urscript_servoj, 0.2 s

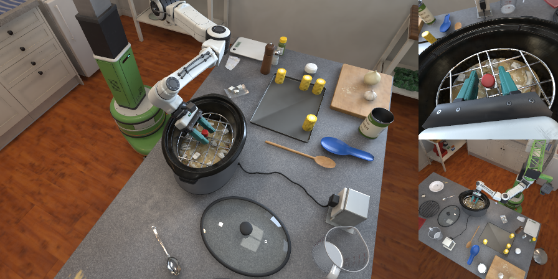R joints 25 88 85 82 -37 -101 87, 722 -526 168, 77 -8 -64, -11 -99 0, 46. Torso joints 459. Base. Camera 916 -1010 886, -21 53 -82, 94 33 -3
servoj([0.4366, 1.5314, 1.4887, 1.4300, -0.6379, -1.7600, 1.5132])
rq_move(130)
set_torso([0.459])
set_base([0.000, 0.000, 0.0000])

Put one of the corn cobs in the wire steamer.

servoj([0.4356, 1.5516, 1.4720, 1.4310, -0.6526, -1.7730, 1.5279])
set_base([0.000, 0.000, 0.0004])
